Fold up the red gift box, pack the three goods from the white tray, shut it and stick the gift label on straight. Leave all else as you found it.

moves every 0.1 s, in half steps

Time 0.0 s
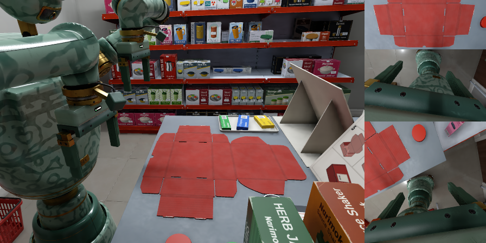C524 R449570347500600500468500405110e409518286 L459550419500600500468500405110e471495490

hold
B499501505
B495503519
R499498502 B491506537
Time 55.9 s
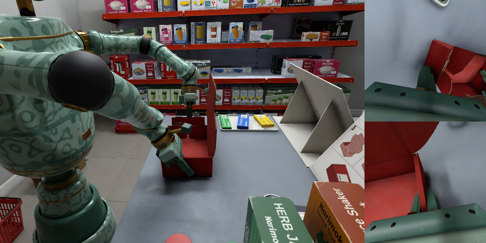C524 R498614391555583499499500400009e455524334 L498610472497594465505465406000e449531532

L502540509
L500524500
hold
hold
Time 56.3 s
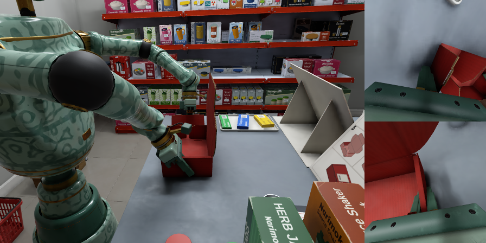C524 R498614391555583500499500400009e455524334 L498616473497593464506464407000e448534532

hold
L501484496496500501500
L500468494489500501510
L499456489487500501500
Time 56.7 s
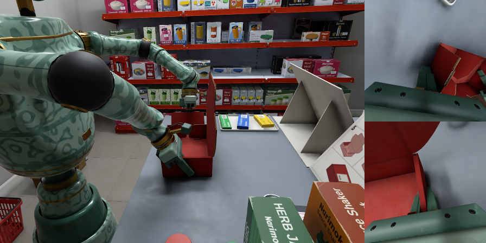C524 R498614391555583500499500400009e455525334 L498612473497591459506460409009e447533533

L500454485485502500526
L499460473488504499500
L498466462490508497513
L497468448493512494500
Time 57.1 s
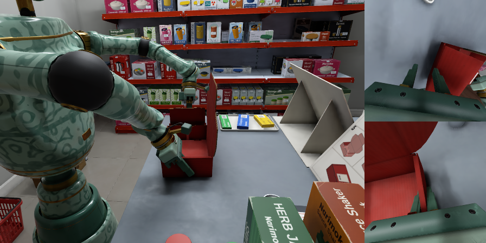C524 R498614391555583500499500400009e455525334 L498603467496588452502452412038e447531534

L496472437496516491504
L496480431497508487500e518486480
L497486433498498483500
L500494438501490482500
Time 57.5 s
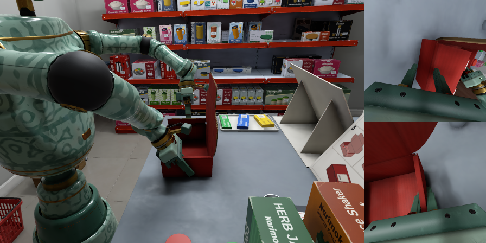C524 R498614391555583500500500400009e455524334 L498600454502587451494451413042e450529530

L502500445503488480503
L503516457508486477500
L505530472511486474500
L506534487515488473500
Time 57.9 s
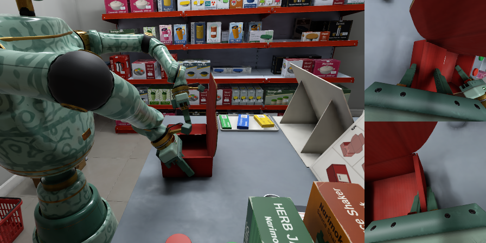C524 R498614391555583500499500400009e455524334 L499602446524588458494458409045e453527526

L506538493519490474500
L507540496523492475500
L506538500523494477497
L507534504525494478500
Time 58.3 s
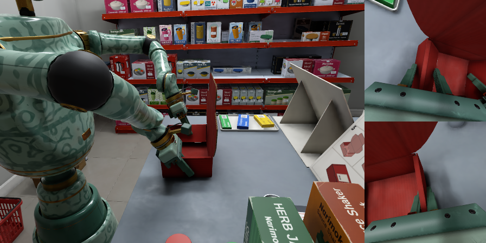C524 R498614391555583499499500400009e455524334 L499607445540588473493473404043e456529521

L509530506525494478493
L508526508525496476500
L508522510525496478488
L506512516523498485500
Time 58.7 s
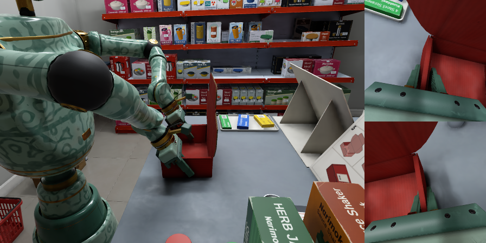C524 R498614391555583499499500400009e455524334 L501612447556582491493494400027e459534515

L504508516520500493493
L505514522521498497500
L504520524521498499492
L506528524516500500500
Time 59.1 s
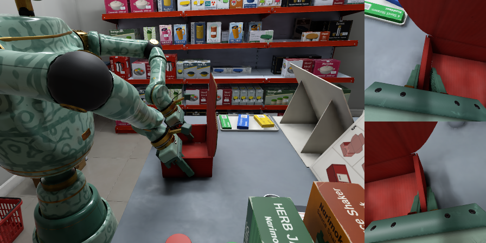C524 R498614391555583500499500400009e455524334 L501612447558581497492502400027e460534511

L506534524
L505536526
L504536526514496504500
L504538524
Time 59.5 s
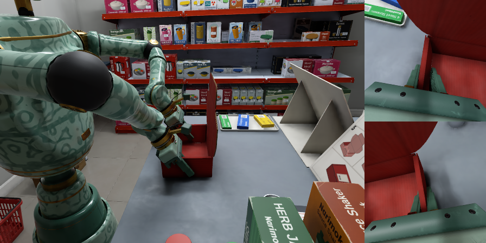C524 R498614391555583500499500400009e455525334 L501612447559581497491503400027e460534511

hold
hold
hold
L504538524
hold
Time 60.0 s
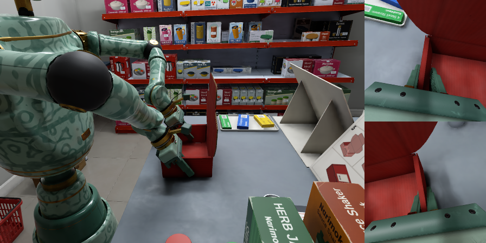C524 R498614391555583500499500400009e455525334 L501612447559580498492503400027e460534511

L505538526
L504538530
hold
L504538530513496506490
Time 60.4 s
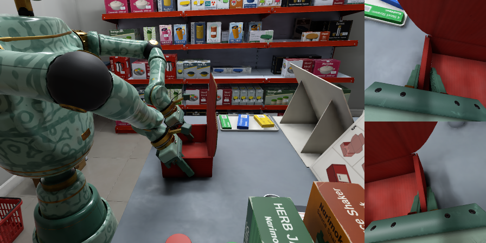C524 R498614391555583500499500400009e455525334 L501612447560580497491503400026e460534512

hold
L505538528
hold
L504534524513496506492
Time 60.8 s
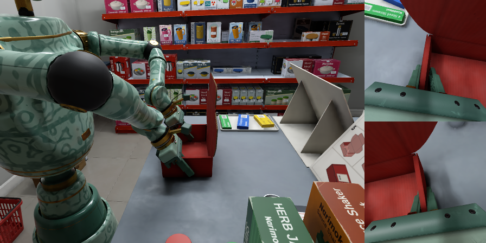C524 R498614391555583500499500400009e455525334 L501613448559581498492504400023e460535512

hold
L504532524
hold
L504532524509498504493
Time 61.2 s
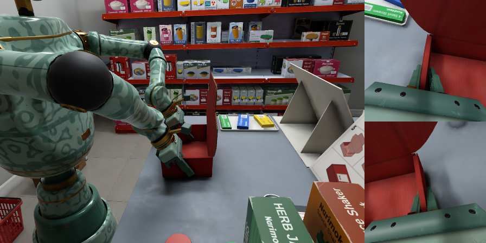C524 R498614391555583500499500400009e455525334 L501613448559581499492504400021e460535511

L505530522509498504490
L505530520
L505530514510498501491
L505528514510498501491
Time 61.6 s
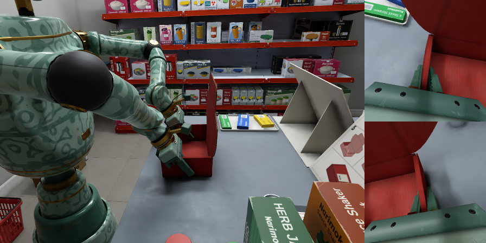C524 R498614391556583500499500400009e455525334 L501613449558582500493505400016e460534511

L505528512
hold
hold
L505530514
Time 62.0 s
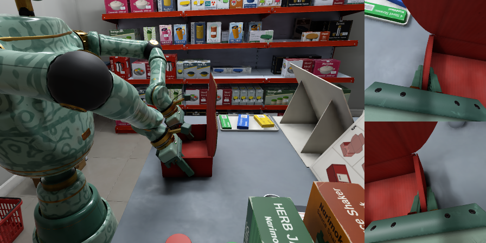C524 R498614391556583500499500400009e455525334 L501613449558582500493506400013e460534511

L504530516508498502510
hold
L505528512506500500500
L508524510505500495492
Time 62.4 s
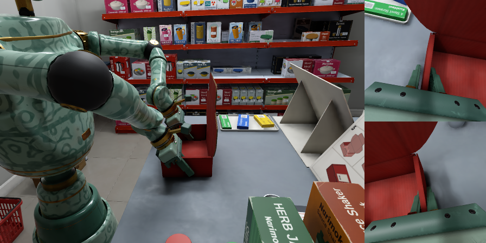C524 R498614391556583500499500400009e455525334 L500614450556583502493507401023e460534511

hold
hold
hold
hold
L508524508503498495491e502510492
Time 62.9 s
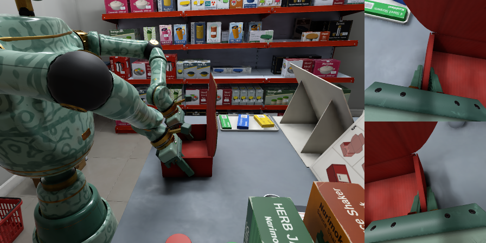C524 R498614391556583500499500400009e455525334 L500614450556583502492507401016e460534511

L507524504
hold
hold
L507526506506500493495
L509526506506500493510
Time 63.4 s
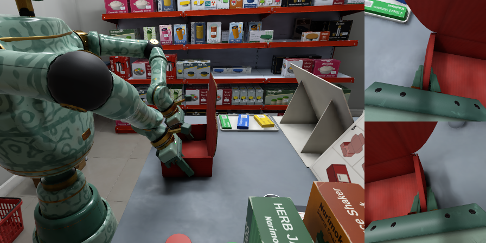C524 R498614391556583500499500400009e455525334 L500614449555583501493505400011e461533511

L508526510508500494504
L509526513
hold
hold
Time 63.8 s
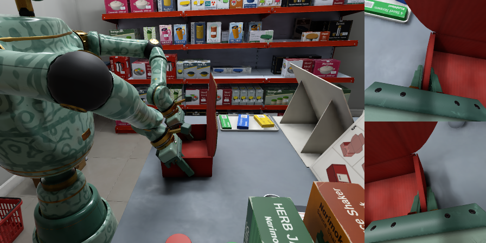C524 R498613391556583500499500400009e455525334 L500614450555583502493507400015e461533510

hold
hold
L509522506502500494492
L508520502
hold
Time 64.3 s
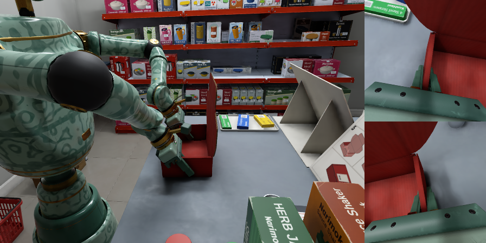C524 R498613391556583500499500400009e455525334 L500614449555584501493506400012e461533510

hold
L509520506506500493495
L509520506506500491510
L508520508508500494505
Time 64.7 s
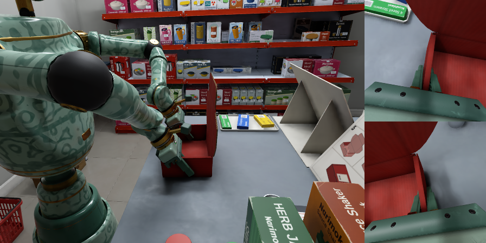C524 R498613391556583500499500400009e455525334 L500614450555583501493506400021e461534510

L508520510
L508522510
hold
hold
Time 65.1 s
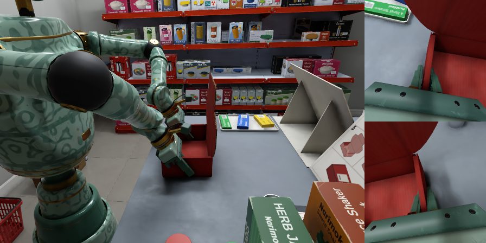C524 R498613391556583500499500400009e455525334 L500614450555583502493508401015e461533510

L508520508502500494500
hold
hold
L508526508
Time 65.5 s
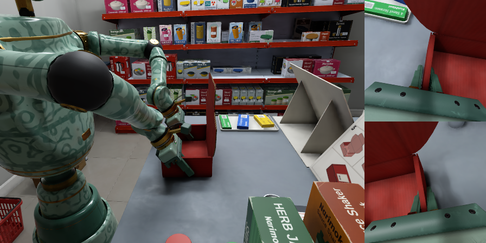C524 R498613391556583500499500400009e455525334 L500614450555583502493507401015e461533510

L508532508
hold
L508530508502500494531
R502506499 L507522504494498492500
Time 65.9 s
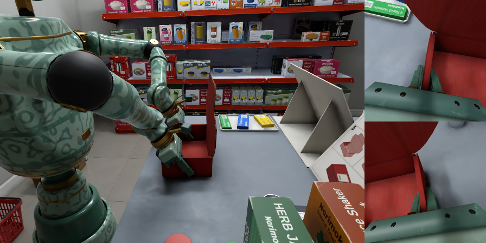C524 R498613391556583500499500400009e455525334 L500614450555584502493507401033e461534510

R509504498 L511510499487498494500
R532502496 L521492499490500497500
R557502494499498496514 L535474501496500501500
R547502496 L537460500498500506500e504462499
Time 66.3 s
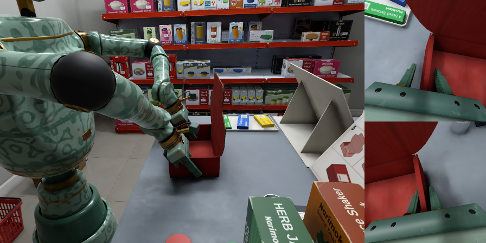C524 R505613391556583500500500400023e455525334 L505611449553585497493500400046e460532512

R517504498499500498526 L531450500499500510500
R501504502497500497500 L516430500500500516500
R501500502498500499500 L502414507501500519500
R498474501500500508500 L488430544502506515500
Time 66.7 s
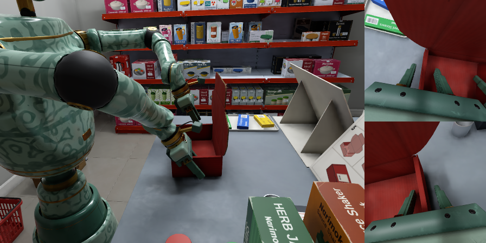C524 R506613391556583499500499400046e456525336 L508596450543590497493500400046e460521513

R496442499502500517500 L479460588504510509500
R493414502503500521500 L475480611502512507500
R490406499502500523500 L473488617502512507520e434492594
R475430469501500527500 L472496615503512505500e427496588
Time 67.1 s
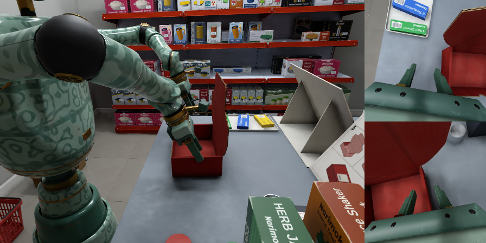C524 R505598391545589500500500400046e454512333 L503592470539592495485501401046e449517532

R459458437500500531500 L472502613503514505500
R451474421500500531500 L470504612502512507500
R449474418500500531500 L470502614502512507500
R449474420502500532500 L472504613503512505500
